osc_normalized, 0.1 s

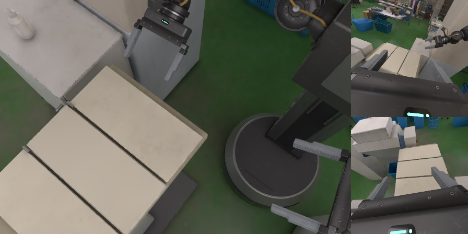R 401 -471 340, 84 7 -53, 12 -99 4, 110. L 470 -81 479, 22 -93 -28, -97 -23 -1, 110. Camera 654 -172 999, -27 -23 -94, -63 78 -1

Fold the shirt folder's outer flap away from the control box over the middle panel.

[-0.002, 0.004, 0.074, 0.000, 0.000, 0.000, -1.00, 0.002, -0.002, 0.073, 0.000, 0.000, 0.000, -1.00]
